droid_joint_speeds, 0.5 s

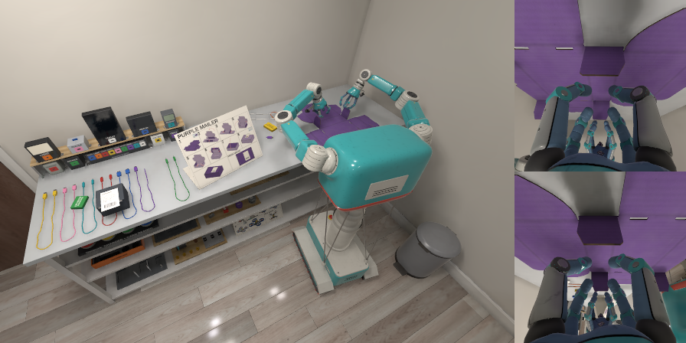R joints 85 50 -58 63 -68 90 67, 586 -206 101, -8 48 -87, -81 49 34, 37, tips 0 -25 123, 25 0 123, 0 25 123, -25 0 123. L joints 89 27 -55 73 -89 77 117, 553 -31 101, 8 -49 -87, 58 73 -35, 36, tips 0 25 123, 25 0 123, 0 -25 123, -25 0 123. Torso joints 298. Base. Camera -615 736 973, 66 -19 -73, -28 -96 0

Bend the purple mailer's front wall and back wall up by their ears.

[0.09, 0.51, -0.21, 1.18, -0.32, -0.04, 0.70, 0.71, 0.000, 0.000, 0.000, 0.000, 0.000, 0.000, 0.000, 0.000, 0.000, 0.000, 0.000, 0.000, 0.43, -0.47, -0.27, -0.28, 0.01, 0.59, 0.35, 0.45, 0.000, 0.032, 0.001, 0.032, 0.000, -0.001, 0.000, -0.034, 0.000, -0.033, 0.000, 0.001, 0.000, 0.000, 0.000, 0.000]
